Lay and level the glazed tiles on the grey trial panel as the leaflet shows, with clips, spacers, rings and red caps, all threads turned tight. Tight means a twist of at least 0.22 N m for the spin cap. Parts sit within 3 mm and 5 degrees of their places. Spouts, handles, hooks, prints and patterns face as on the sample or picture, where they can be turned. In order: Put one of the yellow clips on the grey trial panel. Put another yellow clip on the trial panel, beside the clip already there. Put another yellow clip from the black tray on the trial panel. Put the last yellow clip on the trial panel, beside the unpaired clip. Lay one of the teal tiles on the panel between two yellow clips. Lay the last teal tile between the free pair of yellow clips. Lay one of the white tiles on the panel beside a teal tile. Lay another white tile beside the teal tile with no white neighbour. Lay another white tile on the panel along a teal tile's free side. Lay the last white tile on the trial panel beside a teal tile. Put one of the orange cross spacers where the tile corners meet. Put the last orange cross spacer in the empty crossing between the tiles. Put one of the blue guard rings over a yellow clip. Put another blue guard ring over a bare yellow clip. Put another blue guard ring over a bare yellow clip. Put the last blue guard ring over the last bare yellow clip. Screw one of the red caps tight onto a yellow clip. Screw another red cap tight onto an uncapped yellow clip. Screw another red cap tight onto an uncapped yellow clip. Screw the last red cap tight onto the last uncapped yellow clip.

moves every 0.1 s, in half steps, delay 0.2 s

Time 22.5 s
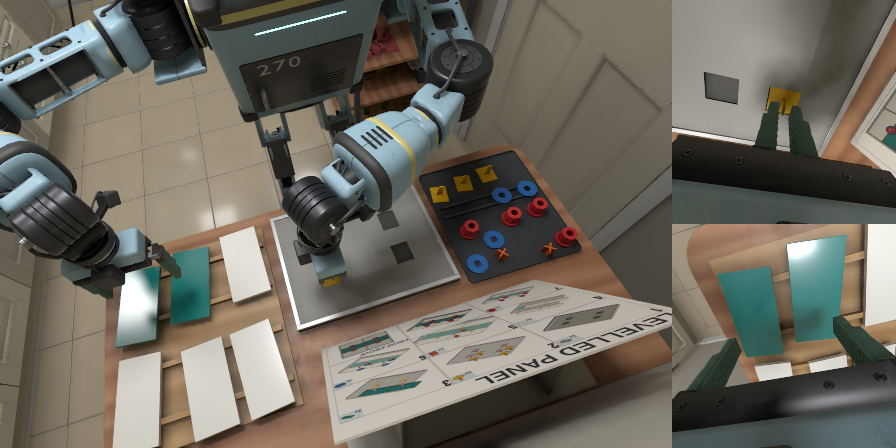C560 R407651314500600500596500529110e350597366 L488662322500600500529500404013e546602375

L577486558501508498500e599484526
L588492565500508500500e610486538
L590496570500508500500e608494546
L590498572500510500500e605498555
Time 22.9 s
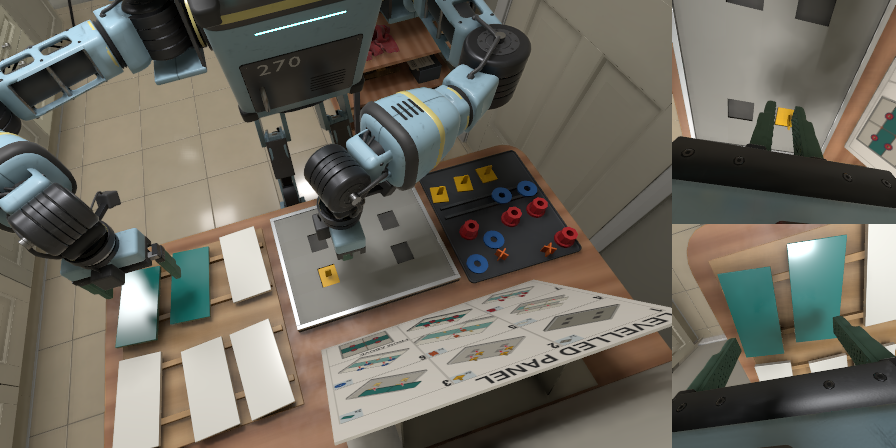C560 R407651314500600500596500529110e350597366 L501657332500600500524500403020e565598381

L590506570502510501500e595500559
L593512568502510499500
L590518570502510499500
L588520569500510500500
